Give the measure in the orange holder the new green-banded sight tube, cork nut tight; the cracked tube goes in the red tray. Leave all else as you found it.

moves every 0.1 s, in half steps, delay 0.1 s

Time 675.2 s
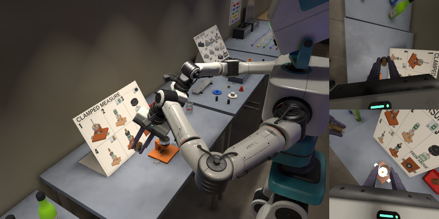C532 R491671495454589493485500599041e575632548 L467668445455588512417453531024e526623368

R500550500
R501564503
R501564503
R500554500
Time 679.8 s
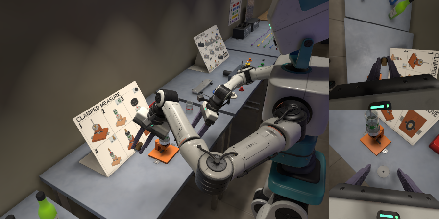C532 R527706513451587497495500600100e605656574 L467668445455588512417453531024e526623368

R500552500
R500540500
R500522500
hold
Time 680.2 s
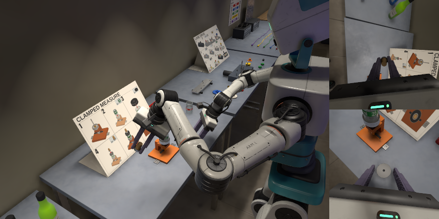C532 R527716513451587497495500600070e607659573 L467668445455588512417453531024e526623368

hold
R500500500500500500479
hold
hold
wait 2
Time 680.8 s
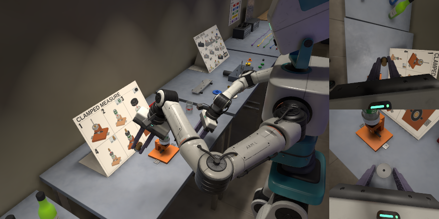C532 R527716513451587497495500600053e608659573 L467668445455588512417453531024e526623368

hold
hold
R500498500500500500494
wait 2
R500500500
R500496500
R500476500
R500450500
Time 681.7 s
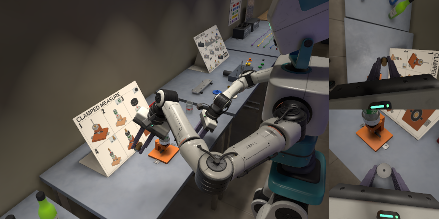C532 R527715513451587497495500600053e607659574 L467668445455588512417453531024e526623368

R500424500500498500500
R500408500500496500500
R500400500500496500500
R497398496500496500500
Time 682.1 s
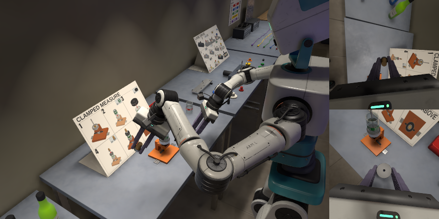C532 R527698513450587496493500600053e603651576 L467668445455588512417453531024e526623368

R487400491501496498500
R471408487501496498500
R448428474500496500500
R429448464500496500500
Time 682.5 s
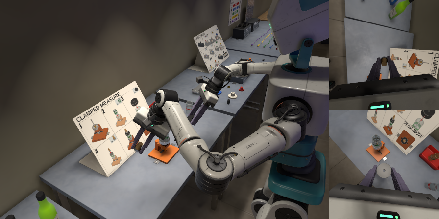C532 R521676509451587495490500599053e594641572 L467668445455588512417453531024e526623368

R415472459501496503500
R409490458501496503500
R409502458499496502500
R415508459499496502500
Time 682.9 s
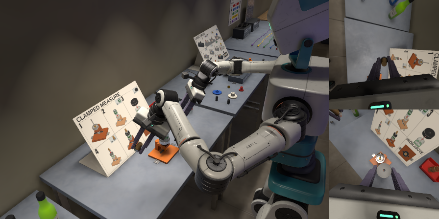C532 R504672501452587494487500599053e581636559 L467668445455588512417453531024e526623368

R433512468
R454512480500498504500
R475512491
R492510498
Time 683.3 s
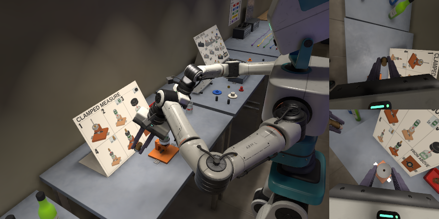C532 R492674495451587492485500599053e577635551 L467668445455588512417453531024e526623368

R500506500
R500504500
R500502500
hold
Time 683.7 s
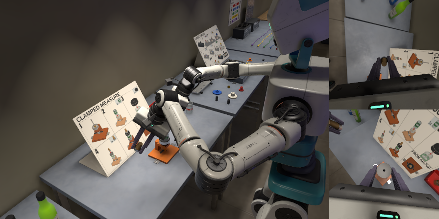C532 R491675495451587492485500599053e577635551 L467668445455588512417453531024e526623368

hold
R500502500
R500506500
R500510500
R500510500
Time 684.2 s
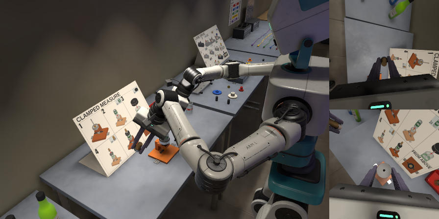C532 R491677495451587492485500599053e577636551 L467668445455588512417453531024e526623368

R502510501
R502510501
R499512502
R499512502
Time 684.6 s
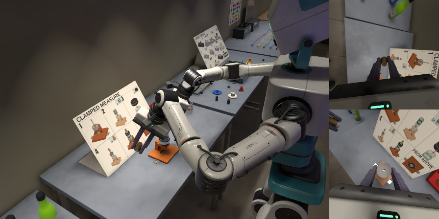C532 R491679495451587492485500599053e578637551 L467668445455588512417453531024e526623368

R500512500
R501510498
R500510500
R500510500
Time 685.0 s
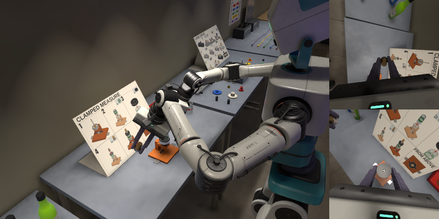C532 R491681495451587492485500599053e578638551 L467668445455588512417453531024e526623368

R500512500
R500512500
R500512500
R500508500
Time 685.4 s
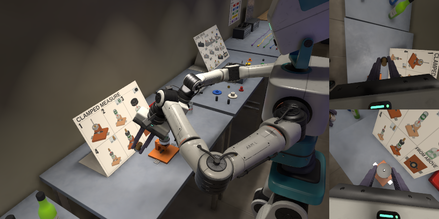C532 R491684495451587492485500599053e578640551 L467668445455588512417453531024e526623368

hold
hold
R500502500500500500521
hold
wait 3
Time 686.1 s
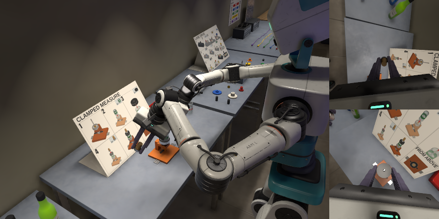C532 R491684495451587492485500599072e578640551 L467668445455588512417453531024e526623368

hold
hold
hold
R512470502
R526442507 L503500504
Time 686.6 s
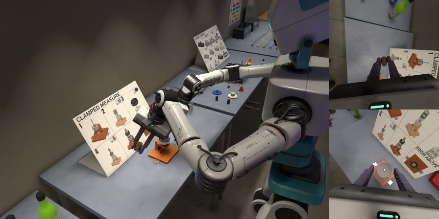C532 R492682495451587492485500599074e578639552 L467668445455588512417453531024e526623368

R537434524501508498500 L514500525499498493500
R543444543499514497500 L526504553496496486500
R544464567499516497500 L536506576494496481500
R543484585499518497500 L545506590494496477500
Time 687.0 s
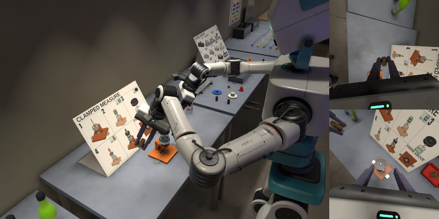C532 R501670504451587496493500600074e582634560 L472669455463592510413462530024e520624379

R542494591501518498500 L547504594495494475500
R540496590501516498500 L549504595494494477500
R541496588499516497500 L549504595494496477500
R541496588499518497500 L547506594494496477500
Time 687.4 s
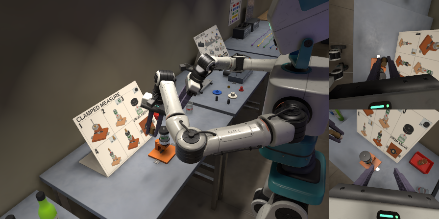C532 R510669524451587502506501600074e593635573 L483670476481598504406480528024e513623402

R539496587502516496500 L546514588496494478500
R537496579502514496500 L542522582498494478500
R529496561501512498500 L533526561498496483500
R520498543501510498500 L522524539498498487500
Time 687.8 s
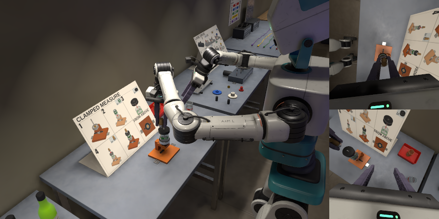C532 R518668540453588508517500599074e603635581 L492674493497600500403497525024e513624422

R511498522 L508518518
L502512505501500498500
R500500500500500500500
hold
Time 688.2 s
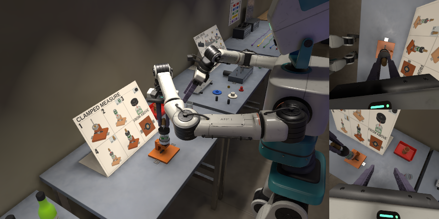C532 R519668543453588509519500598074e604635583 L493677495500600500403500524024e513626425

L500500500
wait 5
L498500499
hold
hold
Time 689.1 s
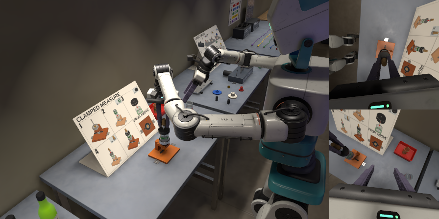C532 R519668543453588509519500598074e604635583 L493677495500600500403500524024e513626425

hold
L500502500
L500504500
L500508500
L500510500
